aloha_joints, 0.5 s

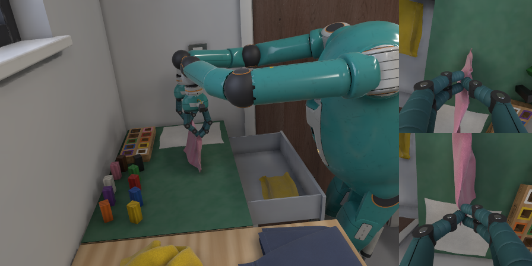R joints 83 29 -51 56 70 -99 15, 593 -121 945, 0 0 -100, 91 40 0, 0, tips 0 -10 143, 12 0 146, -12 1 144. L joints 91 31 -70 72 -94 91 85, 527 35 951, 1 0 -100, 90 43 1, 0, tips 0 2 144, 12 -10 144, -12 -10 146. Torso joints 483. Base. Camera 307 1049 1415, 19 -89 -41, -98 -16 -10
[1.594, 0.535, -1.215, 1.265, -1.639, 1.589, 1.488, 0.00, 0.000, 0.002, 0.144, 0.012, -0.010, 0.144, -0.012, -0.010, 0.146, 1.456, 0.503, -0.892, 0.969, 1.223, -1.729, 0.262, 0.00, 0.000, -0.010, 0.143, 0.012, 0.000, 0.146, -0.012, 0.001, 0.144, 0.483, 0.000, 0.000, 0.000]

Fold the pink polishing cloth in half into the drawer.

[1.605, 0.533, -1.207, 1.258, -1.624, 1.604, 1.503, 0.00, 0.000, -0.012, 0.137, 0.012, -0.003, 0.142, -0.012, 0.002, 0.141, 1.485, 0.488, -0.892, 0.919, 1.227, -1.732, 0.203, 0.00, 0.000, 0.003, 0.137, 0.012, -0.013, 0.139, -0.012, -0.007, 0.140, 0.483, 0.000, 0.000, 0.000]
